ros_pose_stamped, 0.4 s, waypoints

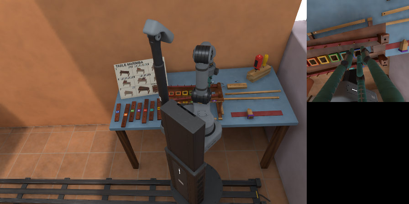R 361 218 209, 0 1 -100, 97 -24 0, 26. Base. Camera -547 -501 1329, 36 58 -73, 75 -64 -15
pose: {position: {x: 0.3606, y: 0.2181, z: 0.2093}, orientation: {x: -0.789, y: -0.614, z: -0.004, w: 0.003}}
gripper: {position: 0.0258}
base: {forward: 0.0000, left: 0.0000, turn_left: 0.000}

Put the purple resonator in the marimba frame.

pose: {position: {x: 0.4085, y: 0.1531, z: 0.2454}, orientation: {x: -0.763, y: -0.635, z: -0.040, w: 0.114}}
base: {forward: 0.0000, left: -0.0001, turn_left: 0.000}
